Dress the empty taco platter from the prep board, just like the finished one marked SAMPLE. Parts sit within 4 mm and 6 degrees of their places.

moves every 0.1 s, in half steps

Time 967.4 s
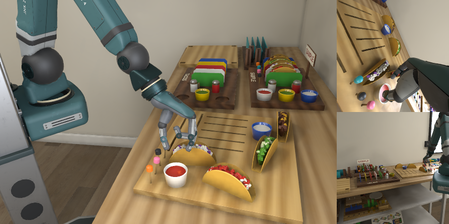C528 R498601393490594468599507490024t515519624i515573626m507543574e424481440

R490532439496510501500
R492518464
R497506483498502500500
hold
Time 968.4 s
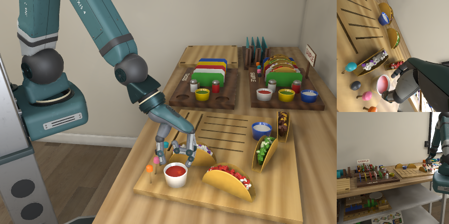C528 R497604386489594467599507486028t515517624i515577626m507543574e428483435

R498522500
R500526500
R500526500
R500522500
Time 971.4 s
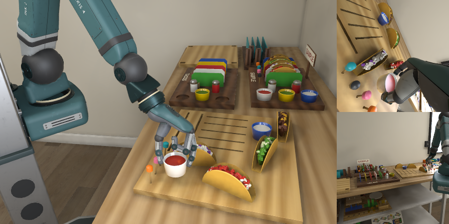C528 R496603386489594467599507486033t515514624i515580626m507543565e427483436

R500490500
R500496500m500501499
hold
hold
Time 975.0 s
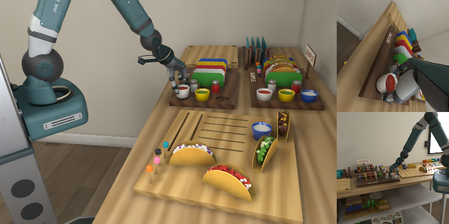C528 R505609507522594475561507579033t515514624i515580626m507544563e433485471

R502502500
R502506500500498498500
R500508500
R500510500
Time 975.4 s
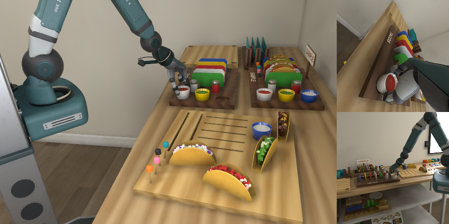C528 R506610507523594475560506580033t515514624i515580626m507544563e434485472

R500510500
R500508500
R500504500
R500502500
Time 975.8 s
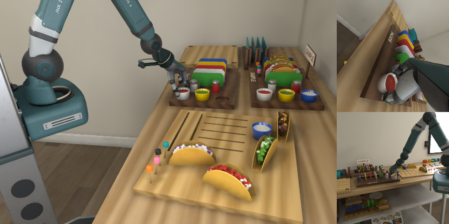C528 R506612507523594475560506580033t515514624i515579626m507544563e436486472

hold
Rt502511499
hold
hold
R500500500t500506500i500494500
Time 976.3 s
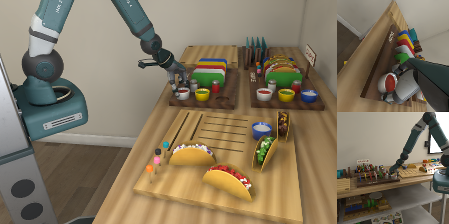C528 R506612507523594475560506580033t516514624i515579626m507544563e436486472

Rt499500500i500501500
Rt499498500i500502500
Rt499496500i500504500
Rt500494500i500506500m500499503
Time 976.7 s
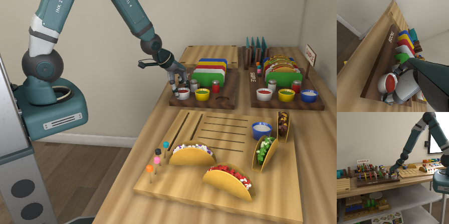C528 R506612507523594475560506580037t515511625i515582626m507544563e436486472

Rm500500506
Rt500497500m500499507
Rm500500506
R500498500m500500505
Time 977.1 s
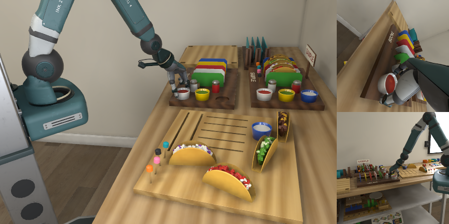C528 R506612507523594476560506580044t515506625i515587626m507543570e436486472

R500492500t500501500
R500484500
R500474500m500500501
R508472487498502500500
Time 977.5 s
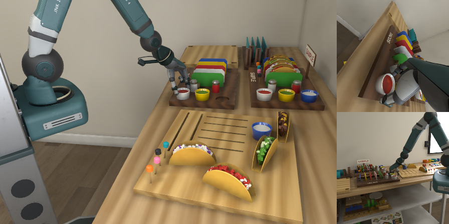C528 R506610507523594476560506580043t515507625i515587626m507544573e433485471

R524476466498508500500
R540482442498512498500
R553482426497516495500
R561482415497516495500
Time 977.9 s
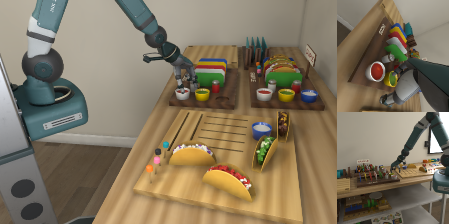C528 R512604498523594473565506575043t515507625i515587626m507544574e433484467

R564484410495516495500
R565490408495516495500
R565494406495516495500
R567498406494516497500
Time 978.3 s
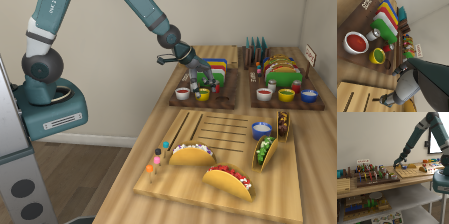C528 R527601477522592466576506565043t515507625i515587626m507544574e438485461

R567500406494514497500
R565502406495514495500
R563502405495512495500
R565504408495512495500
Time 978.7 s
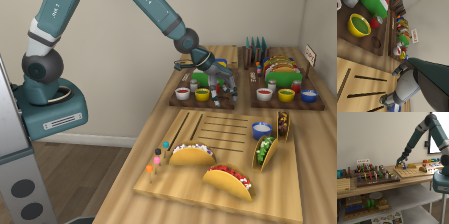C528 R542601457520590461582507557043t515507625i515587626m507544574e446490456

R565508408494510497500
R562510411494510497500
R559510415495508495500
R549510429494506497500
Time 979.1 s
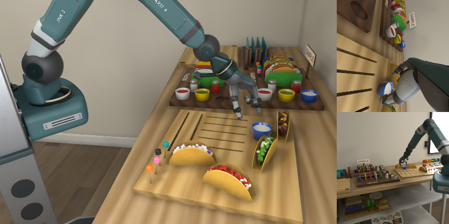C528 R555603438518588456587507550043t515507625i515587626m507544574e455496449

R535508449496504497500
R520504469
hold
hold
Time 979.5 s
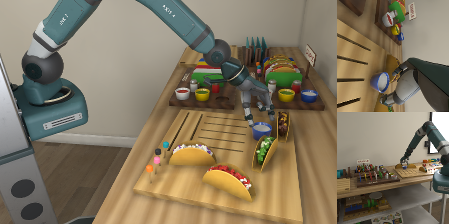C528 R560604430518587454588507547043t515507625i515587626m507544574e459500447

R500500500500500500500
hold
hold
R502500502t500497500i500503500
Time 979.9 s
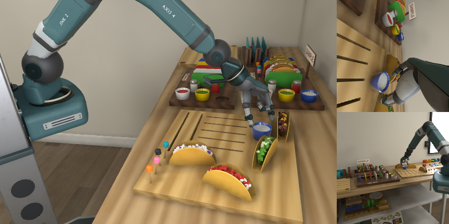C528 R560604430518587454588507547043t515507625i515587626m507544574e459500447

R503502507500498500500
R503512507
R502520502
R500526500
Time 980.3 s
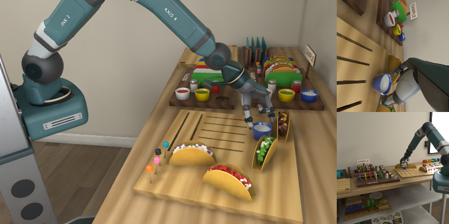C528 R561607431518587454587507548047t515504625i515590626m507544574e460501447

R500526500
R500522500
R500514500
R500508500
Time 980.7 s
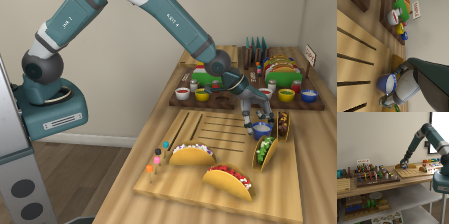C528 R561611431518587454587507548047t515504625i515590626m507544574e462503447

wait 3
Rt500504500i500497500
hold
hold
Rt500503500i500497500
Rt500503500
Rt500503500i500497500
Rt500503500i500497500
Rt500503500
Rt500503500i500497500
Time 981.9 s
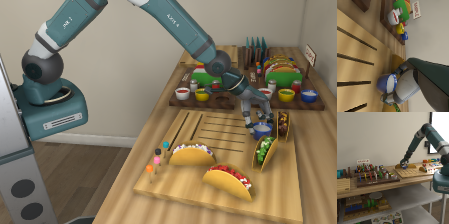C528 R561612431518587454587507548037t515511625i515583626m507544574e463504446

Rt500503500i500496500
Rt501503500
Rt501500500i500499500
Rt500505499i500496499m500500499
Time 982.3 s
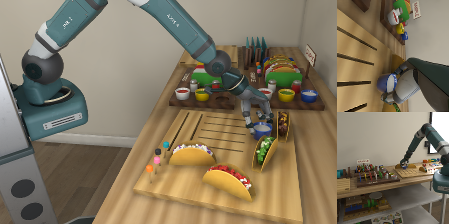C528 R561612431518587454587507548035t515513625i515581626m507544574e463504446

Rt500509499i501492499m500500497
R500498500t500510499i501491499
R500492500t500511499i501489499m500500497
R500484500m500500497
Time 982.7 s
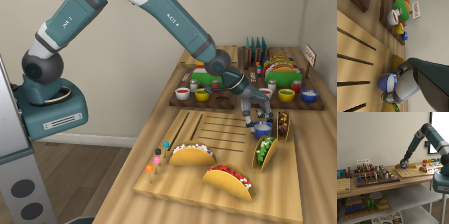C528 R561611431518587454587507548033t515514624i516580625m507544570e462503447

R500478500m500500497
R500472500i500489499m500500497
R500466500
R498468500m500500497
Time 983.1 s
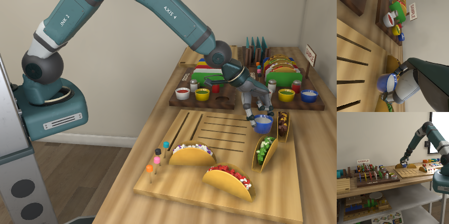C528 R561604431518587454587507548033t515514624i515580625m507544567e460501447

R500474500
R500484500i501489499m500500497
R500494500
hold
Rm500501499
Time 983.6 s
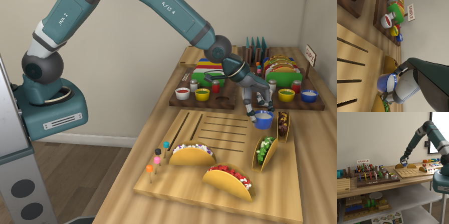C528 R561602431518587454587507548033t515514624i515580625m507544563e458499447

hold
R497500508500498500500
R494500523500496500500
R488502547500492500500
R480504572500488500500
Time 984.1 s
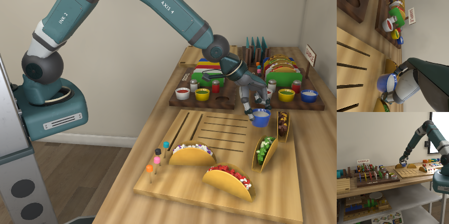C528 R560602435519587454586507550033t515514624i515580625m507545563e457498449

R475504589500484500500
R471504598500482500500
R470504602502482500500
R472506603502482500500
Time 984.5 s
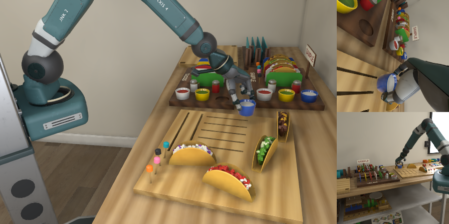C528 R554603457526587457578507562033t515514624i515580625m507545563e454495456

R472506605500480500500
R472506605500480500500
R470506604502480502500
R470506604502480502500
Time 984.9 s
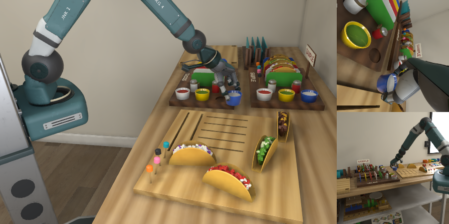C528 R548605479532587462568507573033t515514624i515580625m507545563e452494464

R473506597502482500500
R478504583502484500500
R484508558500490500500
R491518527t499511499
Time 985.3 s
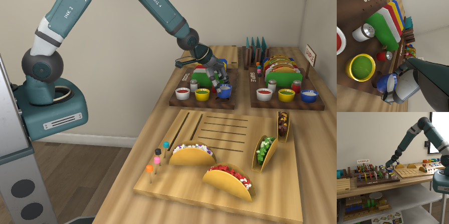C528 R544606497536587466560507580033t515514624i515580625m507545563e451495470

R497520508
R500510502500500500500
hold
hold
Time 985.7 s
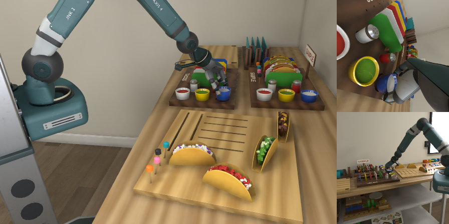C528 R543609498536587466559507580033t514514624i515580625m507545563e452496471

R500498500
R500500500
R498504500502502500500
R498506500
R500508500
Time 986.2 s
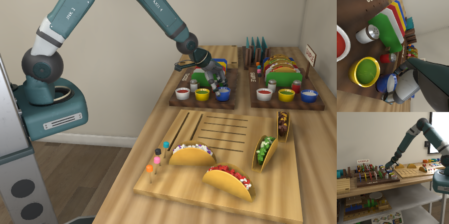C528 R543610498535587466560507580033t514514624i515580625m507545563e452496471

R500510500
R500510500
R498506500
R500504500
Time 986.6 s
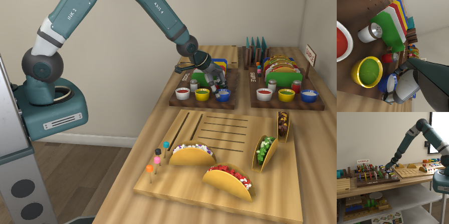C528 R543612498535587466560507580033t514514624i515580625m507545563e454497472

hold
R500500500
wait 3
Rt501506500i501494500
Rt500499500i500499500
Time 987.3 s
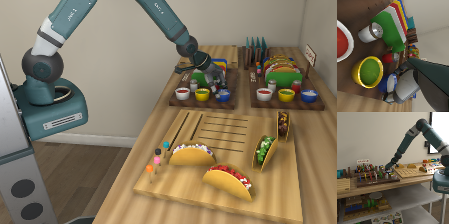C528 R543612498535587466560506580034t514514625i515580626m507545563e454497472

Rt500498500i500502500
Rt500496500i500504500
Rt500494500i500506500m500499503
Rm500500506
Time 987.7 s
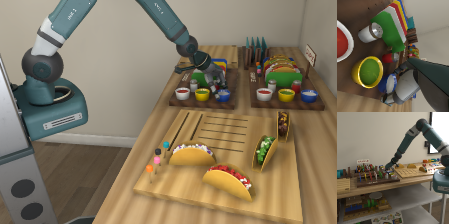C528 R543612498535587466560506580041t514509625i515585626m507544565e454497472

Rt501497500m500500506
Rm500500506
R500498500m500499505
R500492500m500499504
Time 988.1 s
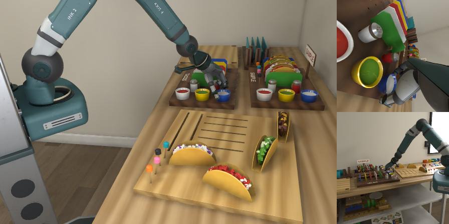C528 R543612498535587466560506580043t515507625i515587626m507543572e454497472

R500484500
R500474500
R497470491504506501500
R494474475508514501500
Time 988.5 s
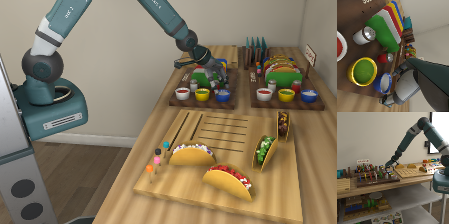C528 R543606496534588467562505578043t515507625i515587626m507543574e451495470

R491474456512520502500
R488470441514526502500
R487468433516530503500
R488468431518532503500
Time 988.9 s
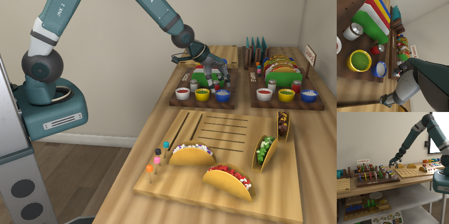C528 R540601486527592470575499566043t515507625i515587626m507543574e445490465

R488472431518534501500
R488476431518534501500
R488478431516532501500
R488482431516532501500
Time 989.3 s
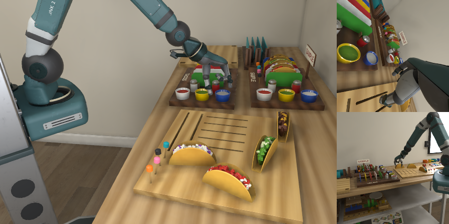C528 R536595470519596479591491541043t515507625i515587626m507543574e439486459

R486486431516532501500
R487488433516532499500
R485494433516532499500
R485496433517532497500
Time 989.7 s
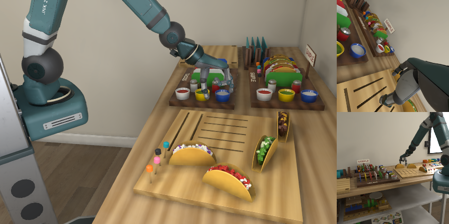C528 R533593456516598488598486516043t515507625i515587626m507543574e434483454

R485498433517532497500
R488498431517532497500
R486500431517534497500
R483500432517532497500
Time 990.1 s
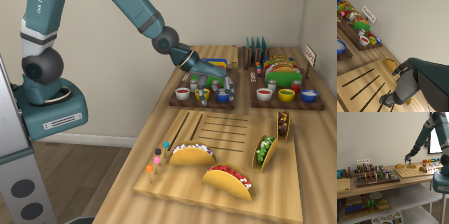C528 R530593444516599496598483493043t515507625i515587626m507543574e432482451

R483500432517532497500
R485500433517532495500
R485500433515532494500
R483500432515532494500
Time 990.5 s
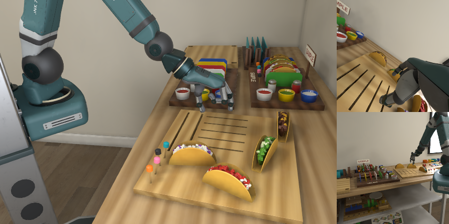C528 R527593430520598505593483467043t515507625i515587626m507543574e430482447

R483500432515532493500
R483500432515532493500
R483502432515532493500
R481504432515532493500
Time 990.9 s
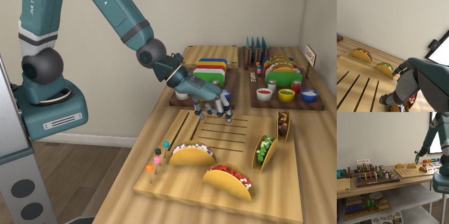C528 R523593415529595512579484440043t515507625i515587626m507543574e429482444

R481504432516532491500
R481506432516532491500
R481508432516532491500
R481510432514532488500
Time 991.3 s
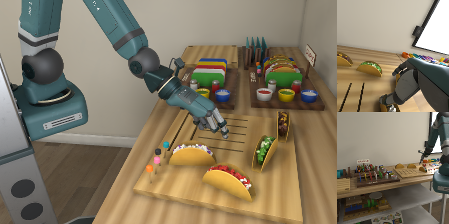C528 R520594400539591515560487421043t515507625i515587626m507543574e430483439

R479512431514532488500
R479516431514532488500
R481518432514530488500
R479520431514530488500
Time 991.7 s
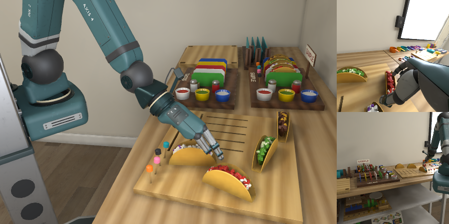C528 R517597386551585515539493408043t515507625i515587626m507543574e432485433

R479520433515530486500
R481520436513530486500
R483518444510524490500
R487512459507516493500
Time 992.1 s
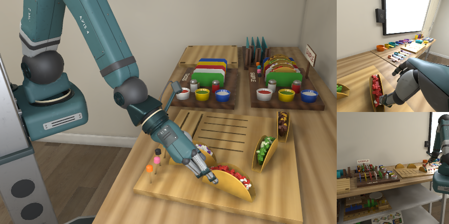C528 R513601374561578512520499402043t515507625i515587626m507543574e435489426

R492508476505510495500
R496502489
hold
hold
R498500500
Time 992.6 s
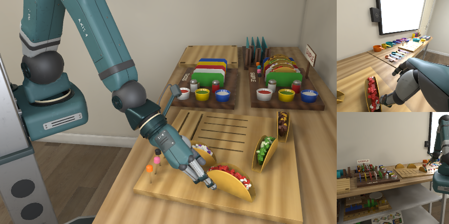C528 R513602371563577511517500401043t515507625i515587626m507543574e435490425

hold
hold
R498500500500500500500
hold
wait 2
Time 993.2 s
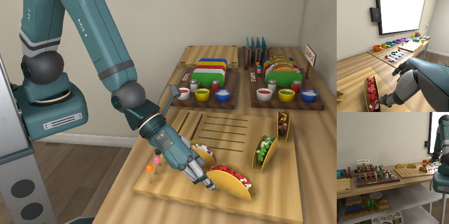C528 R512602371563577511517500401043t515507625i515587626m507543574e435489425

R500514500t500504500i500496500
R500530500
R500548500i500496500
R502556502t500503500i500496500
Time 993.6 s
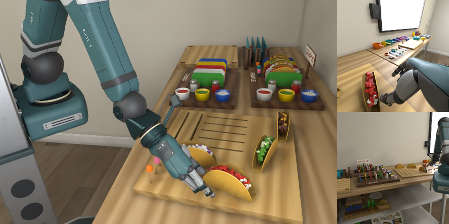C528 R512610371563577511517500401038t515510625i515583626m507543574e439493421

R505546507t500503500i500495500
R510530514500496498500t500503500
R516516525500494500500t500503500
R525504533500492500500i500497500
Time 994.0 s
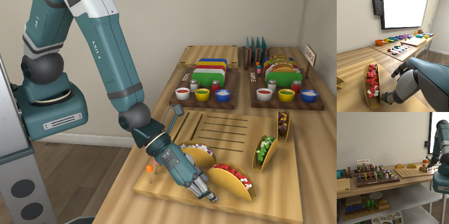C528 R515615375563577513520500402032t515514625i515578626m507543574e444497419

R532500538500490500500t500506499i500492499m500500498
R534500536500490500500t500501500i500501500m500500501
R539500533500490500500i500503500
R541500531500490500500
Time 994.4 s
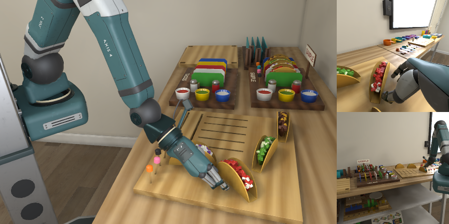C528 R522615382562577517526500404029t515516624i515577625m507543574e448498422

R538500527500492500500
R527498521500494500500
R496498510500498500500
R472496499498502500500
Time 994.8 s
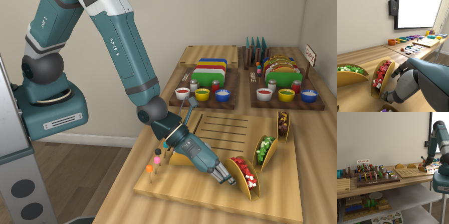C528 R527615386561577520531500405030t515515624i515578625m507543575e449498424

R476488498493496505500
R494478499488488510500
R502468500482482513500
R502462500479478515500
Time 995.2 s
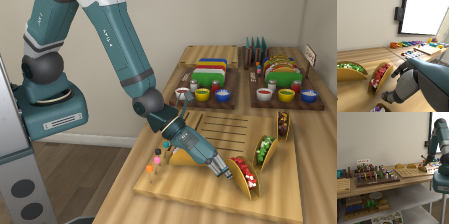C528 R524610386553583516540492409030t515515624i515578625m507543575e445495426

R502460502477476516500
R504462503477476516500
R504462503477476516500
R504462503479476517500
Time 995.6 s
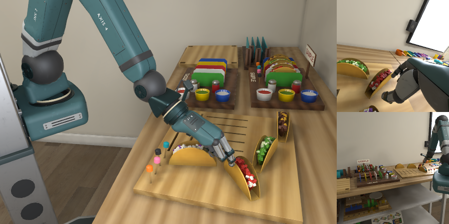C528 R523602386539592509557483420030t515515624i515578625m507543575e440490430

R506468501479476517500
R510478502477476514500
R512490502477474514500
R514496500479474517500
